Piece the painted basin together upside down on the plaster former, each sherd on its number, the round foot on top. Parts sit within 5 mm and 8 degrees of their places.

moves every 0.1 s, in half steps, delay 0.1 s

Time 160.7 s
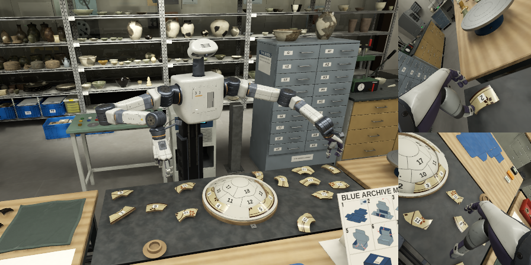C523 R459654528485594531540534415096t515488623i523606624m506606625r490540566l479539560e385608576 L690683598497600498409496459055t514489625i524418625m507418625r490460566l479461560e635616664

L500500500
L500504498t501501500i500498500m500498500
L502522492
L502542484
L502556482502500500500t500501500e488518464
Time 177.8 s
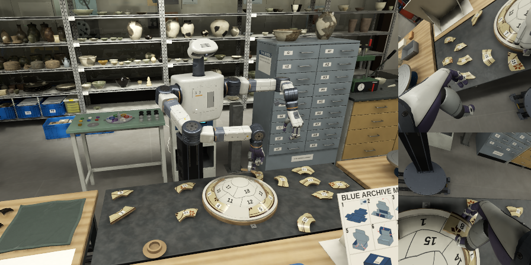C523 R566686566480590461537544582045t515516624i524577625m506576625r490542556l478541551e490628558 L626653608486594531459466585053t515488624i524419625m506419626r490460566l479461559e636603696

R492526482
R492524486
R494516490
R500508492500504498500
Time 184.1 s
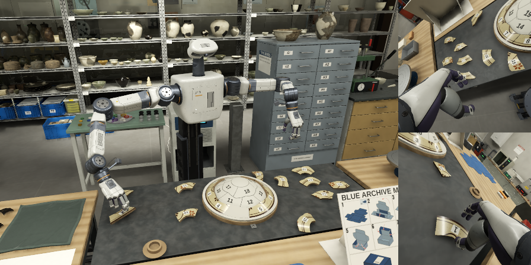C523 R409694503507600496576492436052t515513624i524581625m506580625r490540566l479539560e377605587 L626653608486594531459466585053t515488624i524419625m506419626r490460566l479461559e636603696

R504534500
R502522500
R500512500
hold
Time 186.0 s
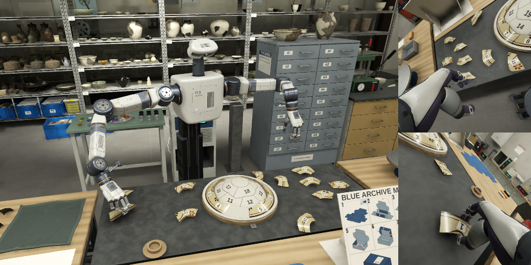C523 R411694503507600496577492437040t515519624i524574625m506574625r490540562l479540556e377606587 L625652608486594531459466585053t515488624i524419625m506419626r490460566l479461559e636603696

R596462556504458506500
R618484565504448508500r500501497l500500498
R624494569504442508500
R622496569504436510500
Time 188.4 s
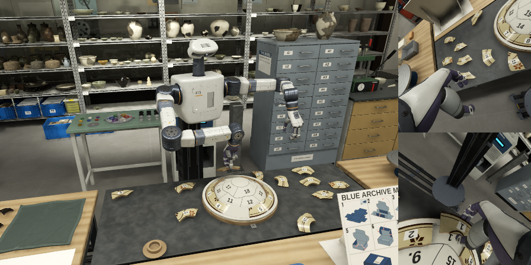C523 R540685575505595469484532593040t515519624i524574625m507574625r490542556l478542551e466631551 L626653608486594531459466585053t515488624i524419625m506419626r490460566l479461559e636603695

R500500500500500500500
hold
hold
R502508490
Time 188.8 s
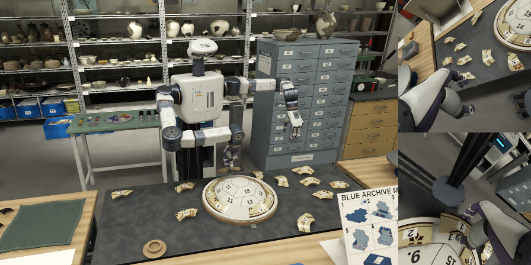C523 R540686575505595469483531593040t515519624i524574625m507574625r490542556l478542551e467632551 L625652608486594531459466585053t515488624i524419625m506419626r490460566l479461559e636603696

R502520482500502500500
R504526478
R504526482500502500500
R504520486
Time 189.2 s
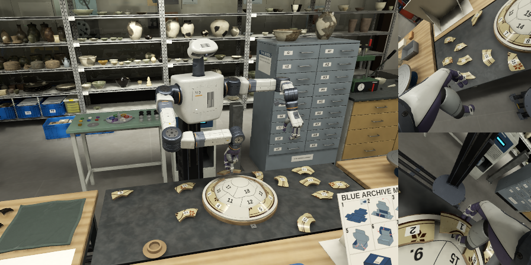C523 R540689572505595469484531594040t515519624i524574625m507574625r490542556l478542551e467633552 L625652608486594531459466585053t515488624i524419625m506419626r490460566l479461559e636603696

R502516490498502500500
R500508492492500498500
R500502494486500498500
R502498494486500496500
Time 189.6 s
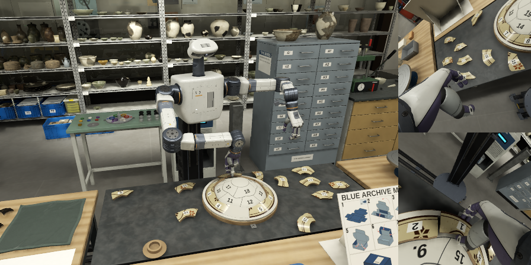C523 R541693569505594467485533593040t515519624i524574625m507574625r490542556l478542551e467634552 L626653608486594531459466585053t515488624i524419625m506419626r490460566l479461559e636603696

R502498492488500498500
R500498490492500498500t499511498i500495499m499494498r500501500
R500498492494500500500
hold
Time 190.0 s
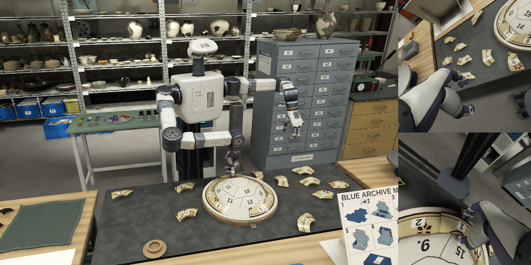C523 R541692567506591459485541590040t515519624i524574625m506574625r490543556l478542551e466633551 L626653608486594531459466585053t515488624i524419625m506419626r490460566l479461559e636603696

hold
R502498498
hold
hold
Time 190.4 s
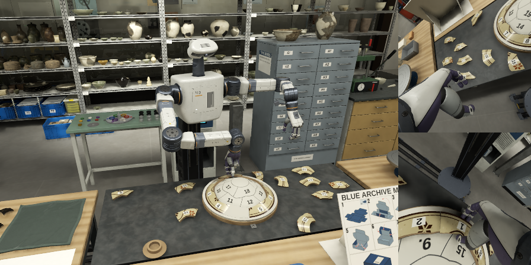C523 R541692567506591458485542589040t514519624i524574625m506574625r490543556l478542551e467632551 L625652608486594531459466585053t515488624i524419625m506419626r490460566l479461559e636603696

hold
R500500500t501505500i500497500m500497500
Rt501500500i500499500m500499500
Rt500498500i500502500m500502500
Rt499497500i500503500m500503500
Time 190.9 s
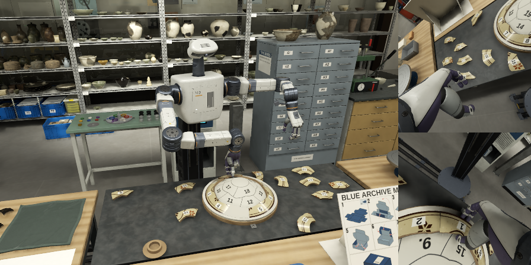C523 R541692567506591458485542589042t515518624i524575625m506575626r490543556l478542551e467632551 L626652608486594531459466585053t515488624i524419625m506419626r490460566l479461559e636603696

hold
Rt500498500
Rr500498503l500499504
Rm500501500r500497504l500499503
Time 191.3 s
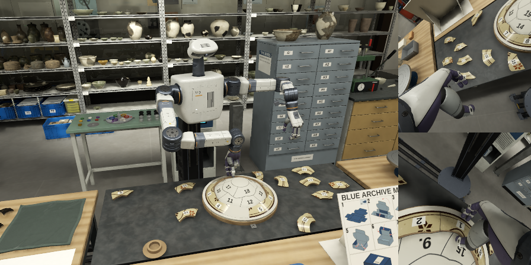C523 R541692567506591458485542589047t514516624i524578625m506578625r490543556l478542551e467632551 L626653608486594531459466585053t515488624i524419625m506419626r490460566l479461559e636603696

Rr500499505l501498506
R500496504t501500500r500499503l500499503
R500492506i499501500l500500503
R498488508r500500502l500500502
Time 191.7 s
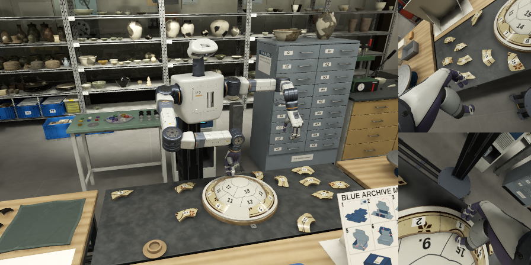C523 R541691567506591458485542589048t515515624i524578625m506578625r490541562l478539557e467632551 L626653608486594531459466585053t515488624i524419625m506419626r490460566l479461559e636603696

R492478512r500500502
R482462520r500500502
R456456514506498500500r500500502l501500501
R418462496514494502500r500500502
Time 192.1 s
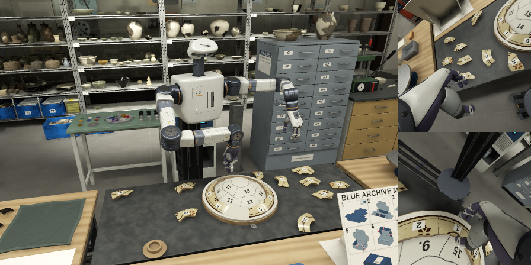C523 R539686570506591458485542589048t515515624i523578625m506578625r490540564l478539558e466631551 L626653608486594531459466585053t515488624i524419625m506419626r490460566l479461559e636603696

R384474475522492504500r500500502e384482487
R364482463530490506500
R360486457534490506500
R360490455534490508500
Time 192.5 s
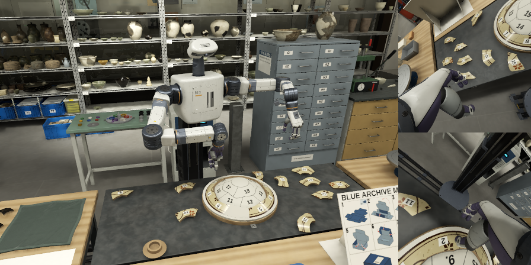C523 R515681566506596474479527594048t515515624i523578625m506578626r490540566l479540559e445627548 L625652608486594531459466585053t515488624i524419625m506419626r490460566l479461559e636603696

R368492457530490508500
R380494461526490506500
R404504468520494506500
R434516478512496504500e458490514
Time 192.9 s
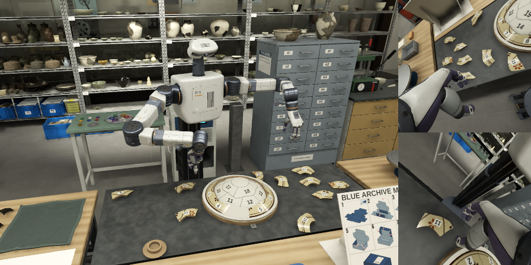C523 R489679559504600494472507596048t515515624i523578625m506578625r490540566l479540559e421625553 L626653608486594531459466585053t515488624i524419625m506419626r490460566l479461559e636603696

R464520488
hold
hold
hold
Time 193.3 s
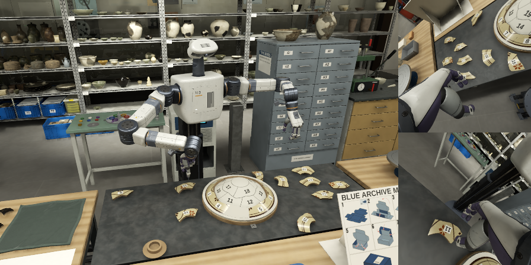C523 R482682556503600498470503595048t515515624i523578625m506578626r490540566l479540559e415623555 L626652608486594531459466585053t515488624i524419625m506419626r490460566l479461559e636603696

R500500500
R498504500t500498500i500502500m500502500
R492522496
R484542494502500500500t500498500
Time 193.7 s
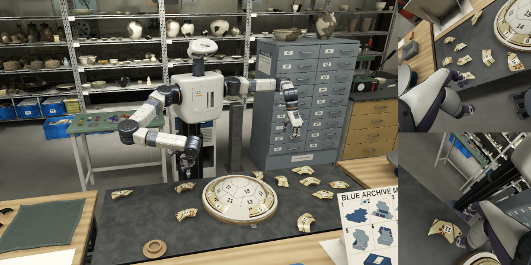C523 R482682556503600498470503595050t515515624i523579625m506579626r490540566l479540559e415623555 L625652608486594531459466585053t515488624i524419625m506419626r490460566l479461559e636603696

R484556494
R486560494
R492556496
R498548498
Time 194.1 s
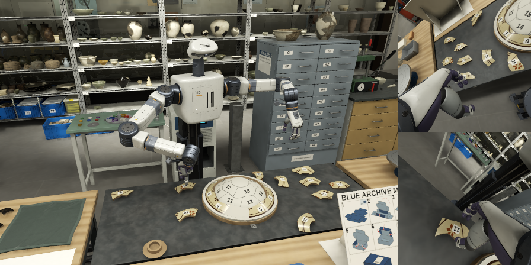C523 R479694555503600499470502596052t515513624i523580625m506580626r490540566l479540559e415627557 L625652608486594531459466585053t515488624i524419625m506419626r490460566l479461559e636603696

R502536500
R500526500
hold
R500504500
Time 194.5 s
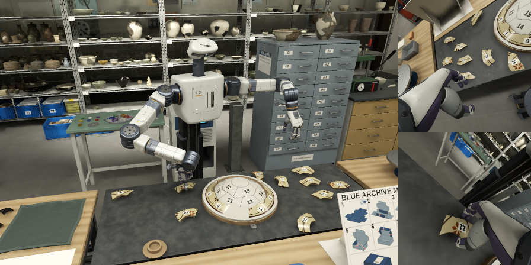C523 R479701555502600499470502595052t515513624i523580625m506580626r490540566l479540559e416630557 L626653608486594531459466585053t515488624i524419625m506419626r490460566l479461559e636603696

hold
hold
Rt500505500i500495500m500495500
hold
Rt500505500i500495500m500495500
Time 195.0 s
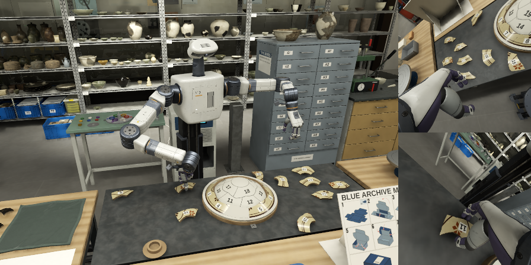C523 R479701555503600498470502595047t515515624i523578625m506578626r490540566l479540559e416630557 L626653608486594531459466585053t515488624i524419625m506419626r490460566l479461559e636603696

Rt500500501i500495500m500495500
Rt500499500i500495500m500499500
Ri500495500
Ri500498500
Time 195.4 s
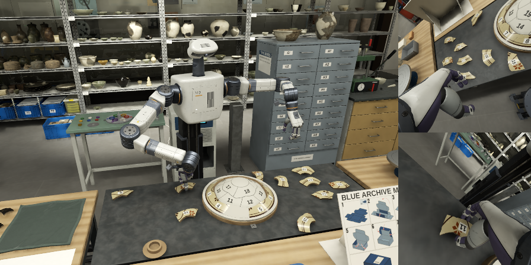C523 R479701555503600498470502595043t515515625i523572626m506575626r490540566l479540559e416630557 L626652608486594531459466585053t515488624i524419625m506419626r490460566l479461559e636603696

Rt500506499m500496499
Rt501511499i500497499m500494499r500500497l500500498
Rt501514498i500495499m500493498
R500486500r500500497l501500497
R500460500i499494499m500493498r500500497
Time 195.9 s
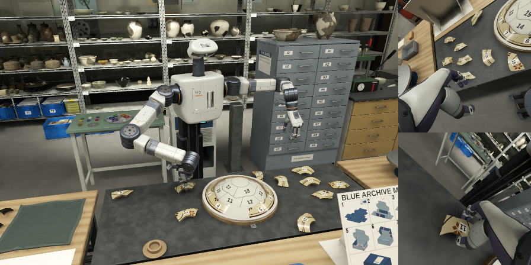C523 R479701555503600498470502595040t515517624i524571625m506574625r490540563l479540557e416630557 L626653608486594531459466585053t515488624i524419625m506419626r490460566l479461559e636603696

R504436494498516500500l501500498e484468496
R510420490496542500500r500500497l500500498
R520420480494568500500
R532432468492586500500r500500497l500500498
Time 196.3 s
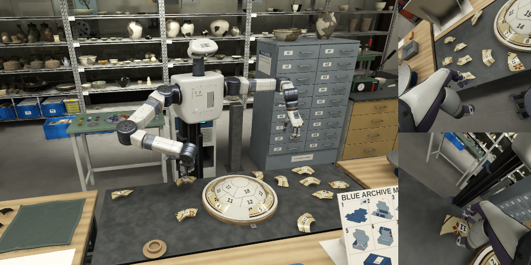C523 R480687554502600496489504599040t515517624i523571625m506574625r491540560l479540555e413625557 L626653608486594531459466585053t515488624i524419625m506419626r490460566l479461559e636603696

R540448460490596500500
R544464456490598502500r499501498l500501498
R544476456490598506500e486484504
R544484456490600506500e494484500
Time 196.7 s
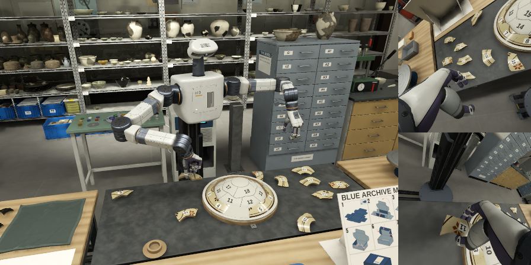C523 R488677545495599490553511584040t515517624i523571625m506574625r490540558l479540552e407621559 L625652608486594531459466585053t515488624i524419625m506419626r490460566l479461559e636603696

R544488456492600508500r500501499l500501499e498488498
R544492456494598508500e506494494
R544494454494598510500
R542498454496598510500r500502499
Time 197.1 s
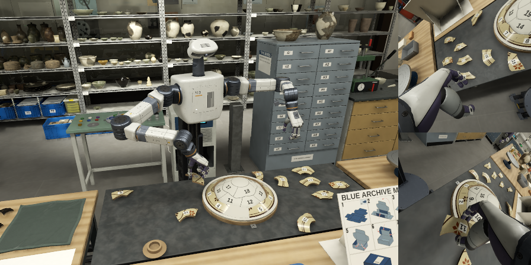C523 R496675536482598493593519530040t515517624i523571625m506574625r490541557l478541551e407619558 L625653608486594531459466585053t515488624i524419625m506419626r490460566l479461559e636603696

R542500456498600510500
R540500454500600512500
R540500454502598512500
R540502454502598510500
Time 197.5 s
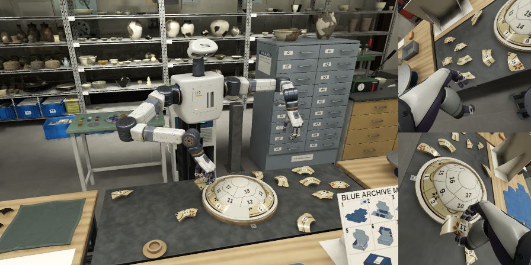C523 R504674527475596509589527464040t515517624i523571625m506574625r490543556l478542551e414619554 L625652608486594531459466585053t515488624i524419625m506419626r490460566l479461559e636603695

R540502452504600510500e572502474
R538500450506600508500e576500476
R540500450508600508500e580502480
R540502450510598506500e584504484
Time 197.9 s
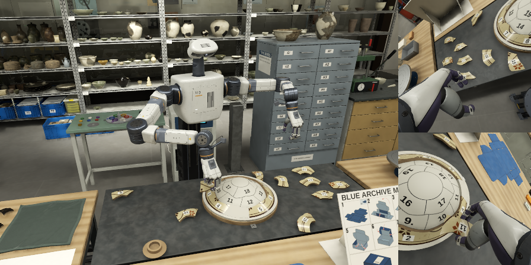C523 R512674518483594529543534416040t515517624i523571625m506574625r490543556l478542551e428620549 L626652608486594531459466585053t515488624i524419625m506419626r490460566l479461559e636603695

R542502448510598504500e586504488
R542500446510598502500e588502492
R544500448508590500500e588500496
R544502450506582498500e586498500
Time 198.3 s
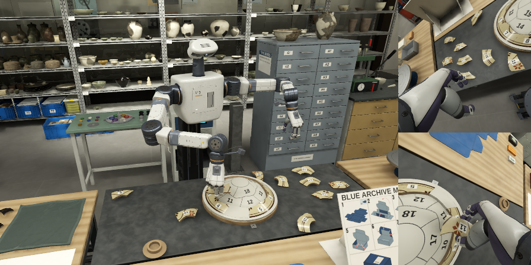C523 R522675508506591541480542411040t515517624i523571625m506574625r490543556l478542551e446621546 L626653608486594531459466585053t515488624i524419625m506419626r490460566l479461559e636603696

R540512464504564498500
R530522486504544498500
R520524502502524498500
R508514504500510500500
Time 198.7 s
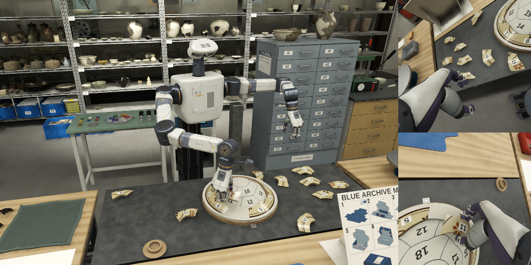C523 R530678502524589539447545428040t515517624i523571625m506574625r490543556l478542551e461622547 L626653608486594531459466585053t515488624i524419625m506419626r490460566l479461559e636603696

hold
R498500500
hold
R500502502
R502508506500500498500
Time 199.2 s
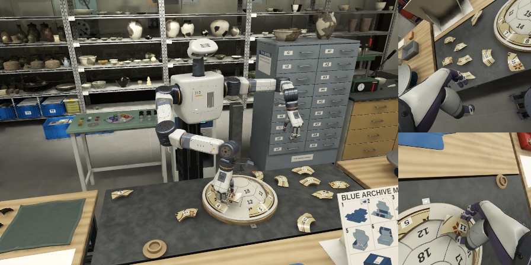C523 R530679502525589538445545429040t515517624i523571625m506574625r490543556l478542551e462623547 L625652608486594531459466585053t515488624i524419625m506419626r490460566l479461559e636603696

R504518510
R506522514500498498500
R508522514
R508520512
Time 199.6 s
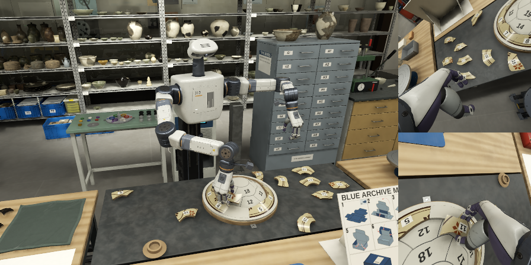C523 R531682504525589538446545429040t515517624i523571625m506574625r490543556l478542551e461625548 L625652608486594531459466585053t515488624i524419625m506419626r490460566l479461559e636603696

R506516510
R504512508
R502508506
hold
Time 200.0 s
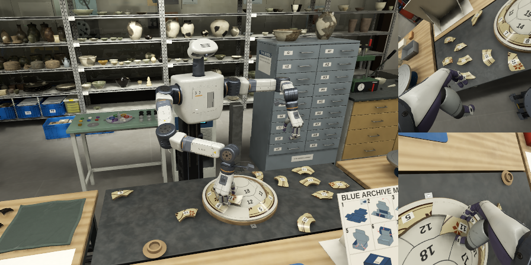C523 R533685506525589538447546429040t515517624i523571625m506574625r490543556l478542551e462627548 L626653608486594531459466585053t515488624i524419625m506419626r490460566l479461559e636603696

R500502500
hold
R500500500
hold
Rt500506499i500497499m500496499
Rt500499500i500499500m500499500
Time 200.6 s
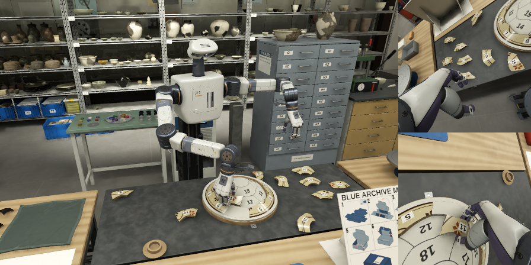C523 R533686506525589538447546429040t515517624i523571625m506574625r490543556l478542551e462627549 L626653608486594531459466585053t515488624i524419625m506419626r490460566l479461559e636603696

Rt500498500i500502500m500502500
Rt500497500i500504500m500504500
hold
Rt500501500
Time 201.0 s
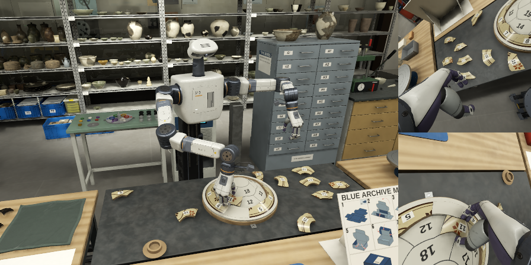C523 R533686506525589538447546429046t515514624i524574625m506577625r490543556l478542551e462627549 L626652608486594531459466585053t515488624i524419625m506419626r490460566l479461559e636603696

Ri500504500m500501500r500499502l500499502
R498496498i500503500r500498506l500499503
R496492494r500499504l501497504
R496488492r500497504l501499505
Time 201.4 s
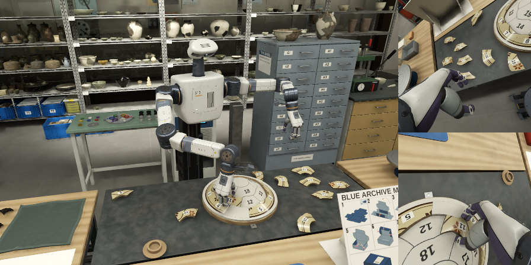C523 R533685506525589538447546429047t515515624i524578625m506578626r490541560l478540554e462627548 L626653608486594531459466585053t515488624i524419625m506419626r490460566l479461559e636603696

R490480488r500498504
R482466480498498500500l500500503
R460462478494488502500
R432470482486472506500r500501502l500500502e428478490
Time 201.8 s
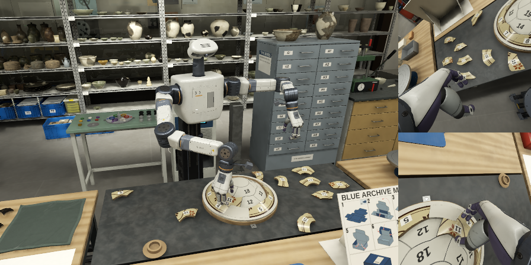C523 R530680503525589537448545428047t515515624i524578625m506578626r490539564l479539558e460625548 L626653608486594531459466585053t515488624i524419625m506419626r490460566l479461559e636603696

R404484490476452510500
R384492497466436510500
R374500503462426506500
R372504507460422500500
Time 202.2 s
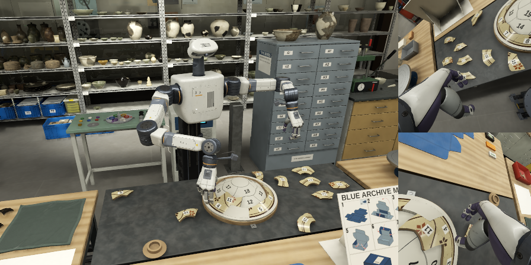C523 R509678501507597525476526407047t515515624i524578625m506578626r490540566l479539560e440622547 L626653608486594531459466585053t515488624i524419625m506419626r490460566l479461559e636603696

R382506507464430496500
R396508508470444494500e364476563
R420512504480460494500
R446522502488476496500
